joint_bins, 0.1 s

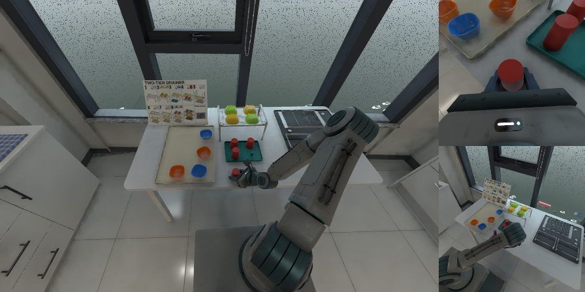R joints 45 63 28 136 -42 -36 141, 470 36 19, 56 53 -64, 69 -72 1, 46. Torso joints 532. Base. Camera 1 146 791, 66 -4 -75, -6 -100 0

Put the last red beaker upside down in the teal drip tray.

129 124 130 130 129 129 129 104 128 128 128 128
